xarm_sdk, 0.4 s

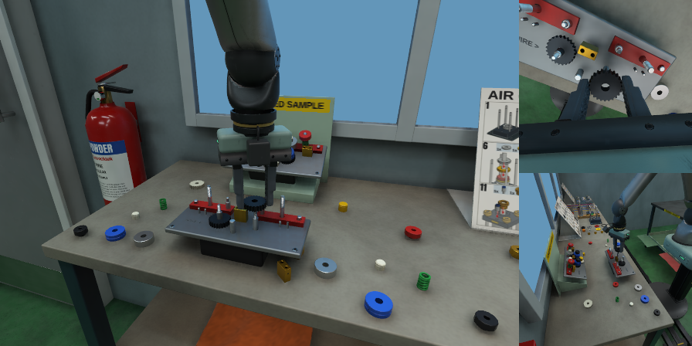R 503 6 111, -1 0 -100, 49 -87 -1, 39. Base. Camera 92 -137 345, 87 29 -39, 31 -95 -1
arm.set_servo_cartesian([503.1, 6.1, 111.2, -179.6, 0.3, 29.6])
arm.set_gripper_position(303)
base.move(0.0, 0.0, 0.0)

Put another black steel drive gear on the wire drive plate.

arm.set_servo_cartesian([504.2, 5.2, 82.5, -179.6, 0.3, 29.5])
arm.set_gripper_position(274)
base.move(0.0, -0.1, 0.0)
